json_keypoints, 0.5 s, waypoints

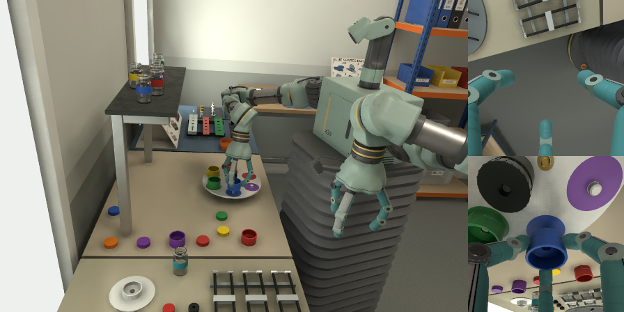R 386 -142 905, 17 24 -96, -41 90 16, 43, tips 0 -29 146, 27 15 146, -25 14 145. L 332 380 1110, 0 0 -100, 0 -100 0, 85, tips 0 50 147, 44 -25 147, -44 -25 147. Base. Camera 797 849 1539, -34 -83 -44, -94 34 7
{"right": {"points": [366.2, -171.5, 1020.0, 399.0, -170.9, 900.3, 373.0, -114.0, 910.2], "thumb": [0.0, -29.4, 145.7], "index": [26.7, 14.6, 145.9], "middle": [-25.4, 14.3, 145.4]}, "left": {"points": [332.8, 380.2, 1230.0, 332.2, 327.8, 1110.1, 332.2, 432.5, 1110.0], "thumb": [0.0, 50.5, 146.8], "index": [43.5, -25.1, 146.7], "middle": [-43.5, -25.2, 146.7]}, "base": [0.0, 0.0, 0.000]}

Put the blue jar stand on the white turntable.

{"right": {"points": [368.5, -167.8, 1001.8, 396.4, -163.8, 882.7, 376.5, -119.8, 889.5], "thumb": [0.0, -9.8, 137.4], "index": [0.6, -0.1, 132.6], "middle": [-0.5, 0.6, 133.7]}, "left": {"points": [333.0, 380.6, 1229.8, 332.5, 327.9, 1109.8, 332.4, 433.2, 1109.8], "thumb": [0.0, 50.6, 146.0], "index": [43.6, -25.7, 146.4], "middle": [-43.7, -25.6, 146.4]}}
